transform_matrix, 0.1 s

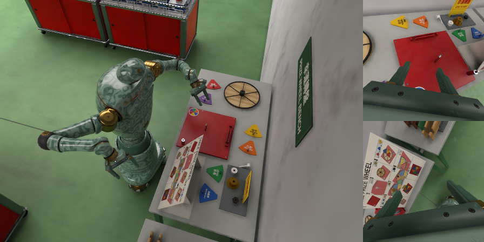R 321 -421 282, 54 2 -84, -57 -73 -38, 110. L 463 283 187, 66 -24 -71, -34 -94 0, 64. Base. Camera 803 -801 1501, -25 53 -81, 89 45 2
right matrix: 0.625 -0.565 0.539 0.321 -0.679 -0.734 0.017 -0.421 0.386 -0.377 -0.842 0.282; gripper: 0.110
left matrix: 0.665 -0.344 0.663 0.463 -0.246 -0.939 -0.240 0.283 0.705 -0.003 -0.709 0.187; gripper: 0.064
base: 0.000 0.000 0.000

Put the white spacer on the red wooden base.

right matrix: 0.625 -0.565 0.539 0.321 -0.679 -0.734 0.017 -0.421 0.386 -0.376 -0.842 0.282
base: 0.018 0.005 -0.112
